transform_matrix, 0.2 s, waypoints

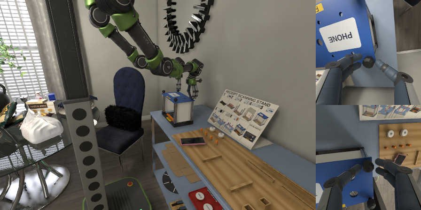R 656 -24 235, -2 -19 -98, -12 -98 19, 31, tips 0 -25 145, 12 24 146, -12 24 146. L 692 225 235, -8 -18 -98, 43 88 -20, 31, tips 0 24 145, 12 -23 147, -12 -24 147. Base. Camera -84 -915 582, 42 84 -34, 89 -45 -2
right matrix: 0.993 -0.119 -0.025 0.656 -0.121 -0.975 -0.185 -0.024 -0.002 0.187 -0.982 0.235; gripper: 0.031; thumb: 0.000 -0.025 0.145; index: 0.012 0.024 0.146; middle: -0.012 0.024 0.146
left matrix: -0.901 0.426 -0.085 0.692 0.434 0.883 -0.180 0.225 -0.002 -0.199 -0.980 0.235; gripper: 0.031; thumb: 0.000 0.024 0.145; index: 0.012 -0.023 0.147; middle: -0.012 -0.024 0.147
base: 0.000 0.000 0.000

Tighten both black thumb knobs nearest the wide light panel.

right matrix: 0.866 0.494 0.081 0.655 0.500 -0.853 -0.150 -0.023 -0.005 0.170 -0.985 0.236; gripper: 0.033; thumb: 0.000 -0.026 0.145; middle: -0.012 0.023 0.146
left matrix: -0.981 -0.192 0.035 0.692 -0.195 0.963 -0.188 0.226 0.003 -0.191 -0.982 0.235; gripper: 0.033; thumb: 0.000 0.025 0.145; index: 0.012 -0.024 0.147; middle: -0.012 -0.025 0.146
